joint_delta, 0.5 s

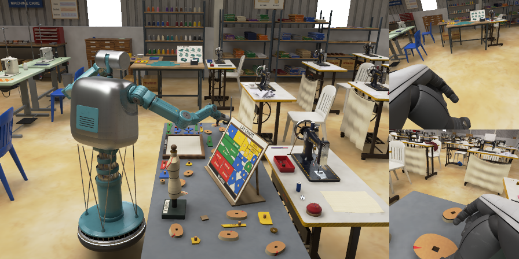R joints 40 52 -17 70 36 -48 71, 637 -552 58, 50 29 -82, 51 -86 1, 46, tips 15 5 125, 15 88 125, 6 43 74. L joints 51 63 -13 123 47 -94 91, 538 371 283, 45 -34 -82, -64 -76 -3, 18, tips 15 -24 124, 15 -70 125, 7 -43 74. Torso joints 257. Base. Camera -1559 -1513 854, 83 45 -33, 48 -88 1

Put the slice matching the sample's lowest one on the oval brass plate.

R513482494483482506505499t500500500i500499500m500500500 Li500500500m500500500 B500500500
